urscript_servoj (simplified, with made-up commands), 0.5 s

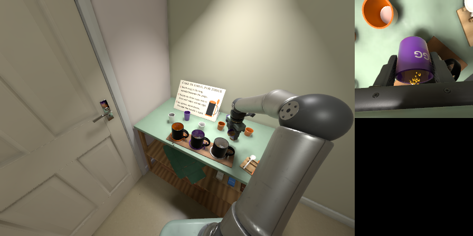R joints 45 28 31 100 -27 54 -105, 523 -216 122, 3 -13 -99, -98 -22 0, 52. Torso joints 424. Camera 18 147 668, 78 -2 -63, -3 -100 0
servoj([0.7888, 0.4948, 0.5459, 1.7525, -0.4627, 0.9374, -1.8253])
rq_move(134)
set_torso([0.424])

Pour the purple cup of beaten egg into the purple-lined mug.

servoj([1.0297, 0.7604, 0.6391, 1.5008, -0.2516, 1.1626, -2.1388])
rq_move(157)
